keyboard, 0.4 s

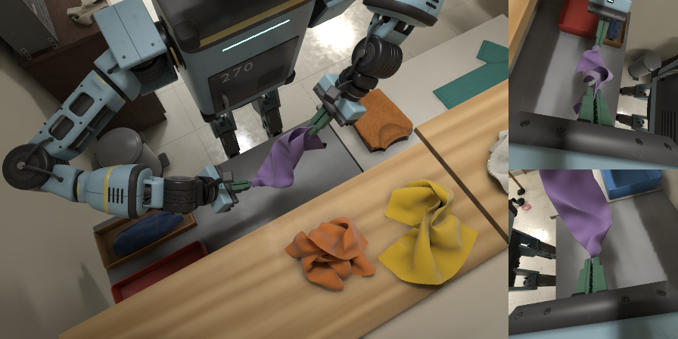R -72 795 274, 63 71 33, 47 -1 -88, 2. L 101 661 366, -51 82 -26, -47 -1 88, 3. Base. Camera 1045, -5 93 37, 100 6 0

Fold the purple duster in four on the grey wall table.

R> z32
